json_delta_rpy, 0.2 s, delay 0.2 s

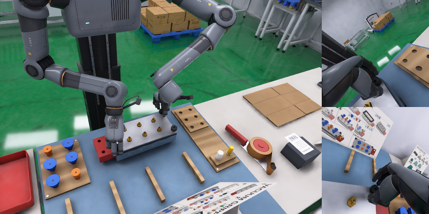R 426 -77 106, 1 1 -100, 90 -43 0, 35, tips 17 21 124, 26 73 125, 6 72 125, -13 40 67. L 308 178 103, 1 0 -100, 98 -18 1, 36, tips 17 -21 124, 26 -72 125, 6 -73 125, -13 -40 67. Base. Camera 937 -230 821, -62 39 -68, 46 88 9

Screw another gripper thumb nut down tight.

{"right": {"position": {"x": -0.4, "y": 0.9, "z": 0.1}, "rotation": {"roll": -0.4, "pitch": 0.3, "yaw": 25.1}}, "left": {"position": {"x": 0.0, "y": 0.2, "z": -0.3}, "rotation": {"roll": -0.2, "pitch": 0.2, "yaw": 24.7}}}
